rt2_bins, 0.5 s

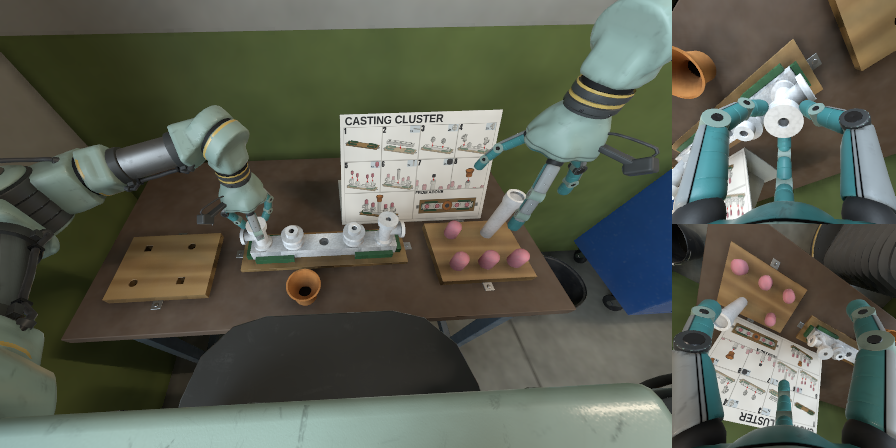R 400 -339 293, 0 0 -100, 0 100 0, 142, tips 0 -82 147, 71 41 147, -71 41 147. L 468 169 130, 0 0 -100, 11 99 0, 42, tips 0 28 146, 25 -14 146, -26 -14 146. Base. Head -3 53. Camera 100 -4 612, 60 -3 -80, -5 -100 0

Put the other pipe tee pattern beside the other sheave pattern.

0 128 128 128 128 128 128 0 128 128 128 128 128 128 128 128 128 128 128 127 128 128 128 177 128 133 129 133 126 129 123 125 129 128 128 128 128 128
